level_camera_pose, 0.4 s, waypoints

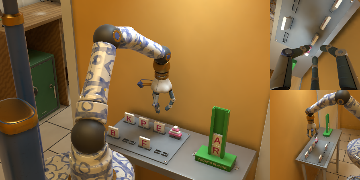R 108 808 1382, 1 100 0, 51 -1 86, 35, tips 0 -26 147, 22 13 146, -22 13 147. Camera 940, 0 46 89, 100 1 0
R527702595501600500551499586035t500500500i500500500m500500500

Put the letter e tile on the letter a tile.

R526717596500600501552499586035t500501500
